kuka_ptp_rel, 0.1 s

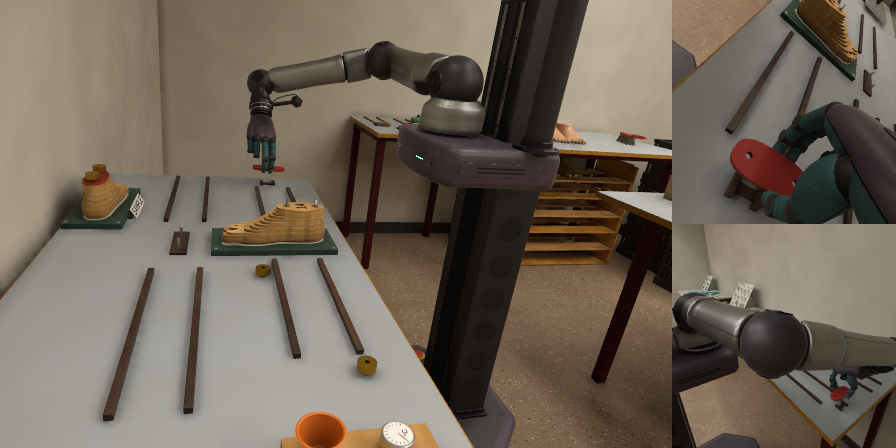R joints 82 86 72 73 -44 84 -108, 427 -300 57, 1 0 -100, 1 100 0, 35, tips 15 21 124, 24 71 126, 6 71 125, -10 40 60, -21 40 54. Torso joints 696. Base. Camera 561 948 378, -25 -90 -35, -97 23 10

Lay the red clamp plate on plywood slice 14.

PTP_REL {A1 0.46, A2 -2.21, A3 1.21, A4 4.05, A5 1.43, A6 -1.41, A7 3.07}
GRIP(19.7)
SET_ring({ring_x 0.1, ring_y 0.9, ring_z -1.3})
SET_little({little_x -0.3, little_y 0.8, little_z -1.0})
